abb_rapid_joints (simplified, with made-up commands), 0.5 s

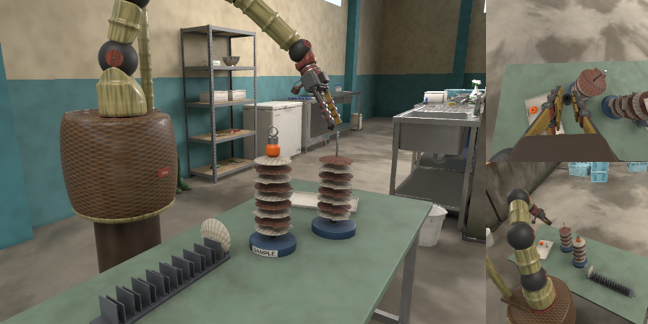R joints -35 17 50 64 -44 39 77, 688 307 342, 49 -19 -85, -19 -98 11, 19. Torso joints 375. Base. Camera 986 -879 490, -46 85 -24, 88 47 -2
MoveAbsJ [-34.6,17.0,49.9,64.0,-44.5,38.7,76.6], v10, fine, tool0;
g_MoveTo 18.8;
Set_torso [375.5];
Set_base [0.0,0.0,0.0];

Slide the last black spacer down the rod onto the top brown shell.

MoveAbsJ [-34.9,15.9,53.5,59.3,-54.1,50.1,101.6], v150, fine, tool0;
g_MoveTo 9.3;
